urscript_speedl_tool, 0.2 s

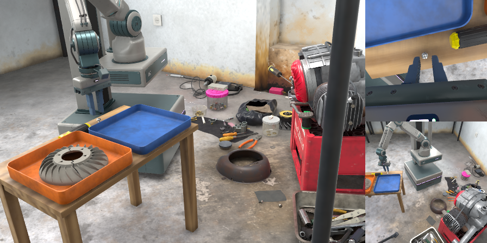R -313 481 1180, -1 100 1, -70 0 -71, 21. Base. Camera 952, -2 42 91, 100 6 0

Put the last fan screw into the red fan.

speedl(in_tool([-0.001, -0.007, 0.041, 0.00, 0.00, 0.00]), a=5)
rq_move(205)
set_base([0.000, 0.000, 0.00])
